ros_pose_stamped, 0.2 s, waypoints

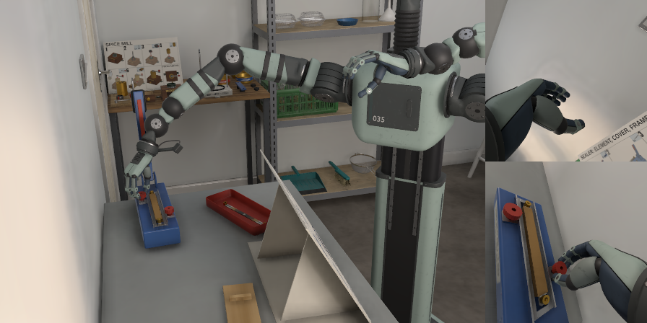R 510 -602 87, 0 0 -100, 99 -11 0, 19, tips 12 23 104, 20 55 106, 5 54 105, -8 36 47. L 434 2 452, 59 -50 -64, -49 41 -77, 49, tips 12 -8 104, 17 -70 105, 4 -70 105, -11 -71 102. Base. Camera 1567 433 755, -78 -50 -37, -53 85 -4
right_pose: {position: {x: 0.5105, y: -0.6018, z: 0.0871}, orientation: {x: -0.744, y: -0.668, z: 0.001, w: 0.001}}
right_gripper: {position: 0.0190}
right_thumb: {thumb_x: 0.0124, thumb_y: 0.0232, thumb_z: 0.1044}
right_index: {index_x: 0.0202, index_y: 0.0555, index_z: 0.1058}
right_middle: {middle_x: 0.0049, middle_y: 0.0542, middle_z: 0.1051}
right_ring: {ring_x: -0.0082, ring_y: 0.0358, ring_z: 0.0466}
left_pose: {position: {x: 0.4340, y: 0.0023, z: 0.4522}, orientation: {x: -0.385, y: 0.819, z: -0.386, w: 0.178}}
left_gripper: {position: 0.0491}
left_thumb: {thumb_x: 0.0124, thumb_y: -0.0085, thumb_z: 0.1041}
left_index: {index_x: 0.0173, index_y: -0.0701, index_z: 0.1053}
left_middle: {middle_x: 0.0038, middle_y: -0.0703, middle_z: 0.1054}
left_ring: {ring_x: -0.0107, ring_y: -0.0711, ring_z: 0.1021}
base: {forward: 0.0000, left: 0.0000, turn_left: 0.000}

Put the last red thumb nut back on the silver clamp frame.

right_pose: {position: {x: 0.5101, y: -0.6013, z: 0.0847}, orientation: {x: -0.744, y: -0.668, z: 0.001, w: 0.001}}
right_gripper: {position: 0.0044}
right_thumb: {thumb_x: 0.0137, thumb_y: 0.0343, thumb_z: 0.1014}
right_index: {index_x: 0.0192, index_y: 0.0475, index_z: 0.1028}
right_middle: {middle_x: 0.0048, middle_y: 0.0493, middle_z: 0.1039}
right_ring: {ring_x: -0.0081, ring_y: 0.0358, ring_z: 0.0465}
left_pose: {position: {x: 0.4342, y: 0.0021, z: 0.4521}, orientation: {x: -0.384, y: 0.819, z: -0.386, w: 0.179}}
left_gripper: {position: 0.0495}
left_thumb: {thumb_x: 0.0125, thumb_y: -0.0083, thumb_z: 0.1041}
left_index: {index_x: 0.0173, index_y: -0.0703, index_z: 0.1053}
left_middle: {middle_x: 0.0038, middle_y: -0.0705, middle_z: 0.1054}
left_ring: {ring_x: -0.0107, ring_y: -0.0713, ring_z: 0.1021}
base: {forward: 0.0001, left: 0.0002, turn_left: 0.000}
